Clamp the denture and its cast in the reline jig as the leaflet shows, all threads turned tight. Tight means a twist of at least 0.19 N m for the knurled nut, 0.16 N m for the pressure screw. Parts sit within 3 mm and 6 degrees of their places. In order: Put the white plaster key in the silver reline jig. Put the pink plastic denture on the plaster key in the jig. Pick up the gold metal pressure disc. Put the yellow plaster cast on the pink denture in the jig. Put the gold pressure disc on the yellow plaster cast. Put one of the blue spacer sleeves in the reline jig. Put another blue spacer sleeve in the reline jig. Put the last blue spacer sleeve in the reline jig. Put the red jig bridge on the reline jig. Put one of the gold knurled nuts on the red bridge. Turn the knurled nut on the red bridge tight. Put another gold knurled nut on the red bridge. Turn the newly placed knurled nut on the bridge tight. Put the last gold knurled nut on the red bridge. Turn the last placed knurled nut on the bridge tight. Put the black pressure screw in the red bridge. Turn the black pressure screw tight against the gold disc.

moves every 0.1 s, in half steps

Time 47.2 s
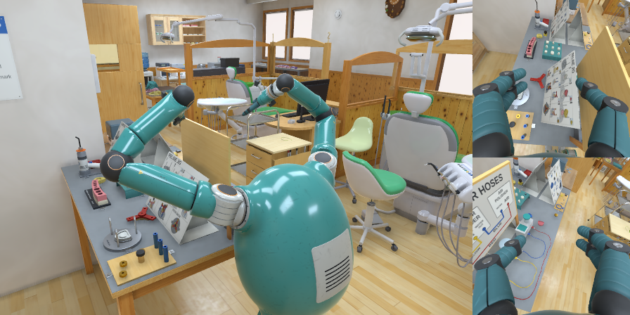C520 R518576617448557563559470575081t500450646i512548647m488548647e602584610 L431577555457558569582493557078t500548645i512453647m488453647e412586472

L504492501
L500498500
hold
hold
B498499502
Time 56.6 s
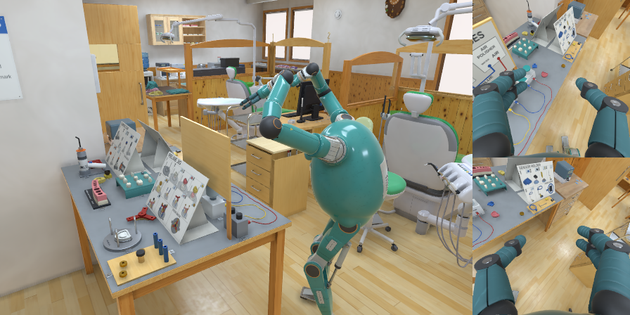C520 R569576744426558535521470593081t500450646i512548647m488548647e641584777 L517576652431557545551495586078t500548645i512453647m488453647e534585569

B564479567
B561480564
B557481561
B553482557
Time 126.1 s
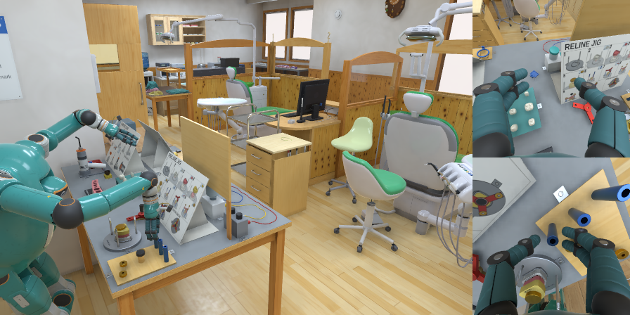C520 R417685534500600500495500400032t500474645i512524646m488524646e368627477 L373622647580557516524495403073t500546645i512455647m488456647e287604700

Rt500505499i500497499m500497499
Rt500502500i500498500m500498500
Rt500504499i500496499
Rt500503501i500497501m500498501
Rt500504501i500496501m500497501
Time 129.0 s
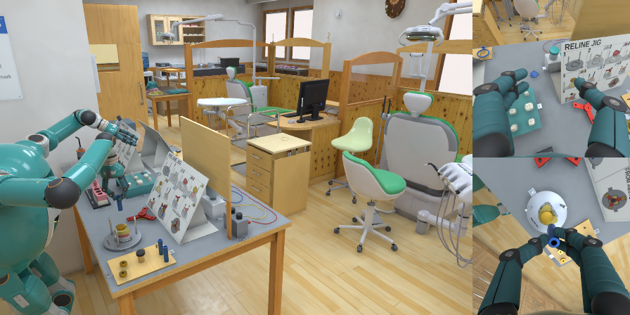C520 R378650549504600502599496512005t500489645i512511647m488513646e367609476 L373622647580557516524495403073t500546645i512455647m488456647e287604700

R430498527496408499500e505484515
R441516523496424499500e505486513
R456534516498444500500
R475538509500470502500
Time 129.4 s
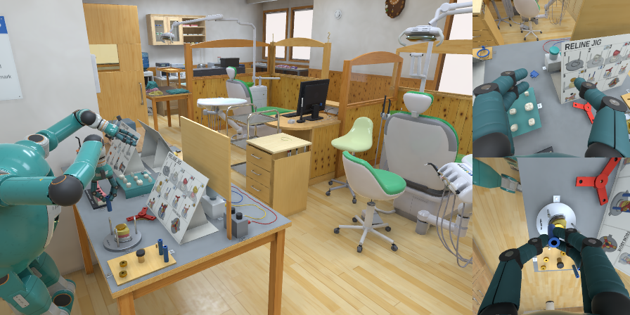C520 R366654553504600502581496559005t500489645i512511647m488513647e369609479 L373622647580557516524495403073t500546645i512455647m488456647e287604700

R492526503500490500500
R500516500500498500500
R500510500
hold
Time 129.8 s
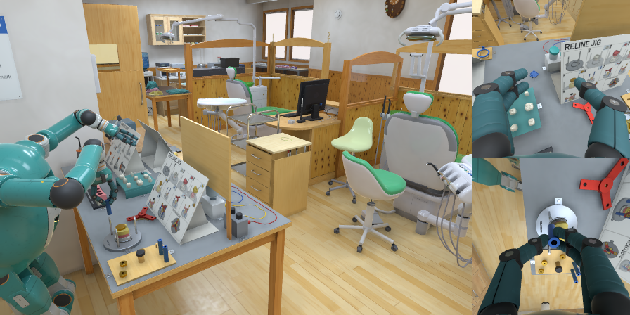C520 R366657554504600503579496561005t500489645i512511647m488513647e369611479 L373622647580557516523495403073t500546645i512455647m488456647e287604700

Rt500512495i500490496
hold
hold
R493508507
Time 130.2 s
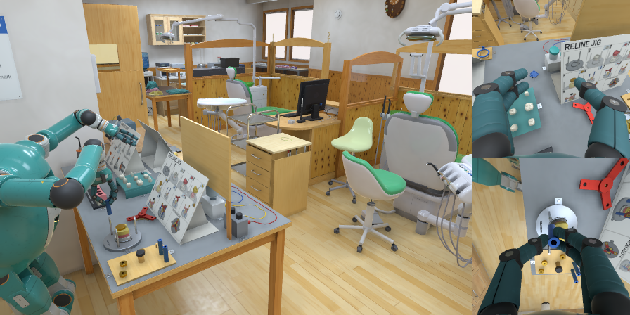C520 R366657554504600503580495560005t500489645i512511647m488512647e369611479 L373622647580557516523495403073t500546645i512455647m488456647e287604700

R487516517502500498500t500512495m500490496
R486520515i500491496
R493518507
Rt500511495
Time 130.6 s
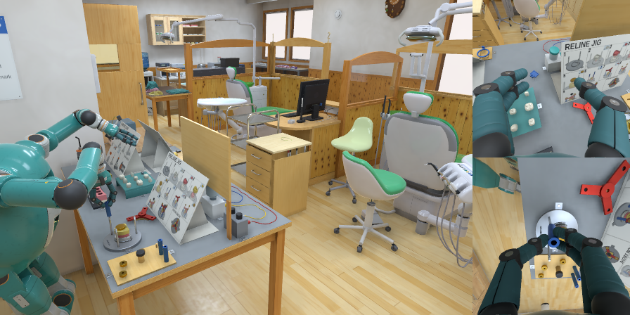C520 R363661556505600503579494561005t500489645i512510647m488513647e370613481 L373622647580557516524495403073t500546645i512455647m488456647e287604700

R500504498
hold
R500500500
hold
R500500502
R500502502
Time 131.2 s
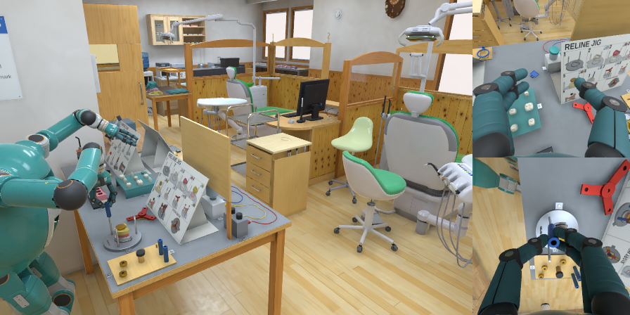C520 R363662556505600503579494561005t500489645i512510647m488512647e370613481 L373622647580557516523495403073t500546645i512455647m488456647e287604700

R500504502
R500506500
R500506500
R500508500
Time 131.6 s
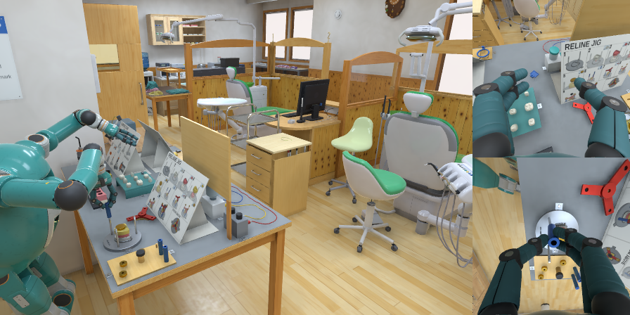C520 R363663556505600503579494561005t500489645i512510647m488512646e370614481 L373622647580557516524495403073t500546645i512455647m488456647e287604700

R500510500
R500498500t500512495i500490496
hold
hold
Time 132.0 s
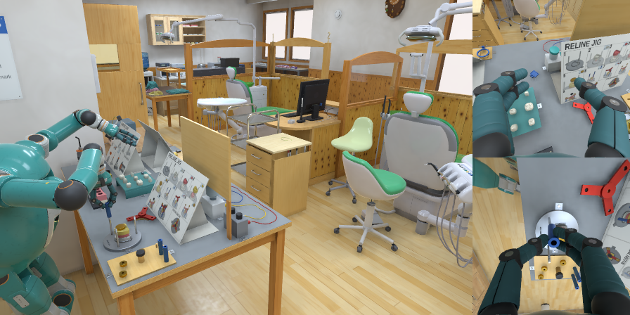C520 R364662556505600503579494561005t500489645i512510646m488512646e370614481 L373622647580557516524495403073t500546645i512455647m488456647e287604700

hold
hold
hold
hold
R500502498
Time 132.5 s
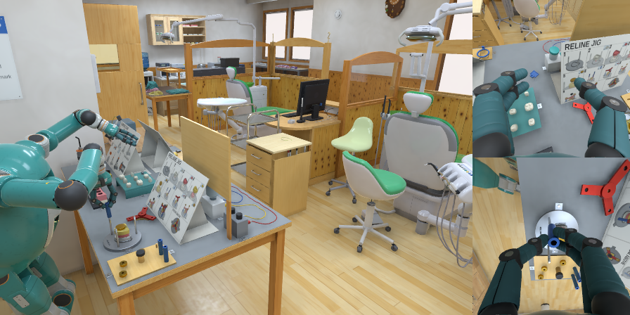C520 R364663556505600503579494561005t500489645i512510646m488512646e370614481 L373622647580557516523495403073t500546645i512455647m488456647e287604700

hold
R502502498
R504502499
R502502502
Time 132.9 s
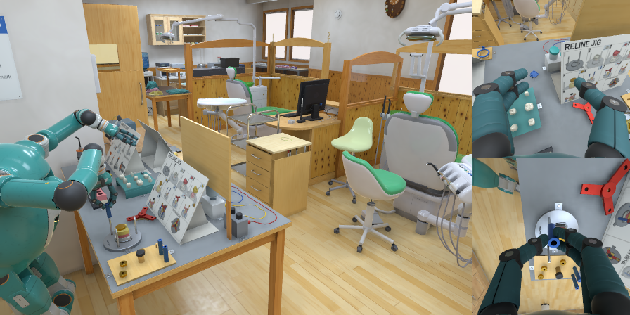C520 R364663556505600503579494560005t500489645i512510646m488512646e370614481 L373622647580557516524495403073t500546645i512455647m488456647e287604700

hold
R498502502
R498502502
R496502503
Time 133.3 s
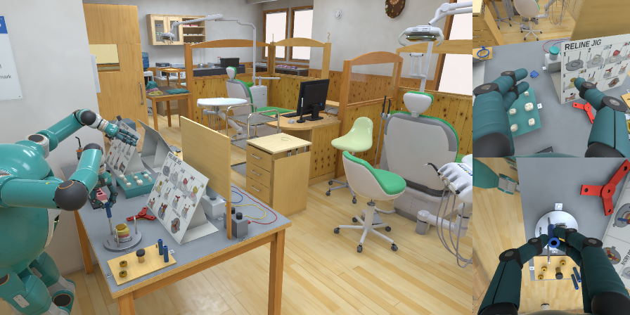C520 R364663557505600503579494560005t500489645i512510646m488512646e370614482 L373622647580557516524495403073t500546645i512455647m488456647e287604700

R496500501
R497500496
hold
R501502496
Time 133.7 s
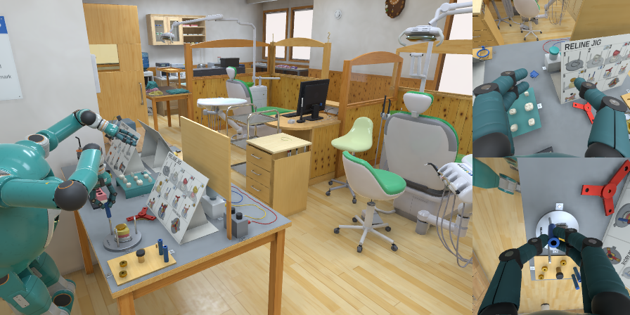C520 R363663556505600503579494561005t500489645i512510646m488512646e370614481 L373622647580557516523495403073t500546645i512455647m488456647e287604700

hold
R504502499
Rt500513494m500489496
hold
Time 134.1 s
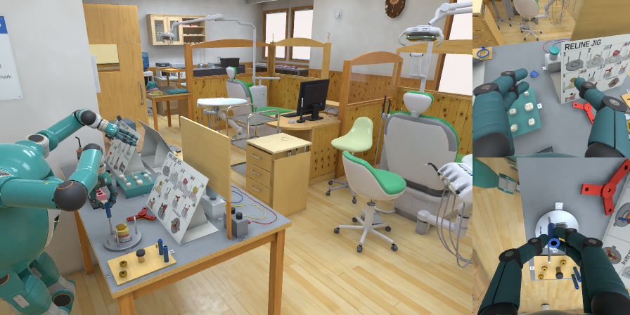C520 R364663556505600503579494560005t500489645i512510646m488512646e370614481 L373622647580557516523495403073t500546645i512455647m488456647e287604700

R498502502
hold
Rt500513494
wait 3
R500504500
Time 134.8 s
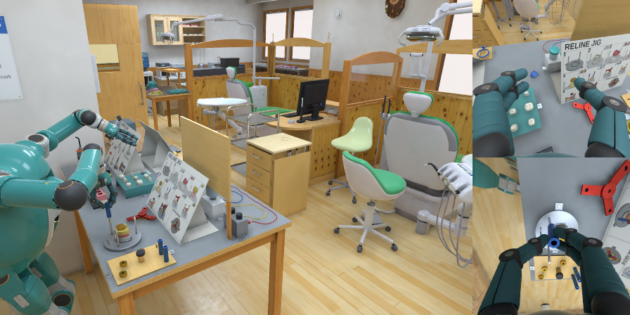C520 R363663556505600503579494561005t500489645i512510646m488512646e370614481 L373622647580557516524495403073t500546645i512455647m488456647e287604700

R500508500
R500512500
R500500500
R500498498t500513494i500489495m500488495
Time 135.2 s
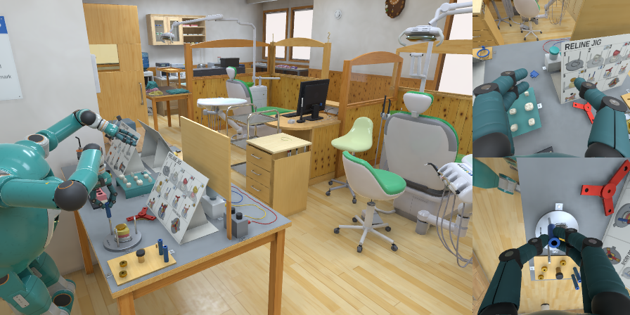C520 R363663557505600503579494561005t500489645i512511647m488513646e370614481 L373622647580557516524495403073t500546645i512455647m488456647e287604700

hold
hold
hold
hold
hold
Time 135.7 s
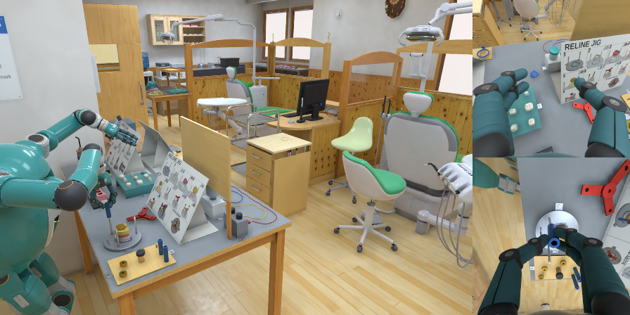C520 R363663556505600503579494561005t500489645i512510646m488513646e370614481 L373622647580557516523495403073t500546645i512455647m488456647e287604700

R500502498
R501502496
hold
R504502499
